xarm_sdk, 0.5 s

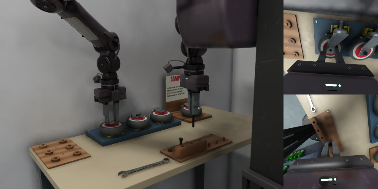R 243 -11 972, 0 0 -100, 99 -14 0, 11. L 468 199 916, 0 0 -100, 17 -99 0, 27. Base. Camera -447 506 1202, 88 -42 -20, -44 -90 -3
right.set_servo_cartesian([243.0, -10.7, 971.8, -179.9, -0.1, 81.7])
right.set_gripper_position(88)
left.set_servo_cartesian([468.1, 198.6, 916.0, -179.9, 0.0, 9.6])
left.set_gripper_position(212)
base.move(0.0, 0.0, 0.0)

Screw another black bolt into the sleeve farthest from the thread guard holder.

right.set_servo_cartesian([375.7, -25.5, 985.9, -179.8, -0.2, 102.1])
right.set_gripper_position(2)
left.set_servo_cartesian([468.2, 198.6, 915.6, -179.8, 0.1, 9.6])
base.move(-0.1, 0.0, 0.0)
